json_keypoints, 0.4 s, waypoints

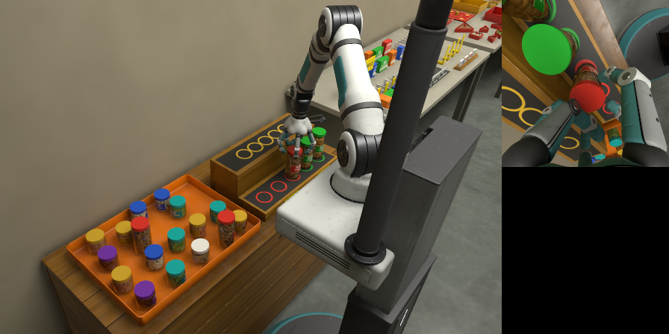R 477 -343 182, 0 0 -100, -4 100 0, 63, tips 0 28 100, 43 -15 147, 27 36 146, -26 36 146, -43 -14 147. Base. Camera -261 839 1141, 50 -62 -61, -76 -65 4
{"arm": {"points": [476.9, -343.2, 302.2, 478.9, -384.2, 182.1, 476.0, -301.5, 182.4], "thumb": [0.0, 28.1, 99.7], "index": [42.9, -14.5, 146.6], "middle": [27.0, 36.2, 146.3], "ring": [-26.4, 36.2, 146.4], "little": [-43.0, -14.3, 146.8]}, "base": [0.0, 0.0, 0.000]}

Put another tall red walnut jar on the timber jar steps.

{"arm": {"points": [466.9, -207.2, 329.4, 483.8, -245.4, 209.5, 450.9, -169.6, 209.2], "thumb": [0.0, 28.0, 100.5], "index": [42.6, -14.3, 146.6], "middle": [27.3, 36.4, 146.1], "ring": [-26.8, 36.3, 146.3], "little": [-43.2, -14.7, 147.1]}, "base": [-0.1, 0.2, 0.000]}
